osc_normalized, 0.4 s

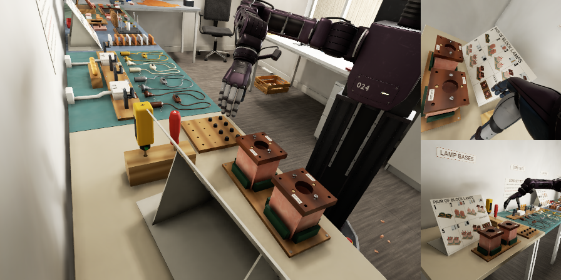R 473 -245 210, 0 0 -100, 92 38 0, 81, tips 13 -11 103, 18 89 104, 3 90 105, -11 90 102, -23 87 86. Base. Camera 995 99 519, -64 -51 -57, -68 73 10

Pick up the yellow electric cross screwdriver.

[-0.001, 0.000, 0.001, 0.000, 0.000, 0.000, -1.00, 0.000, 0.000, 0.000, 0.000, 0.000, 0.000, 0.000, 0.000, 0.000, 0.000, 0.000, 0.000, 0.000, 0.000, 0.000, -0.027, -0.664, 0.208]
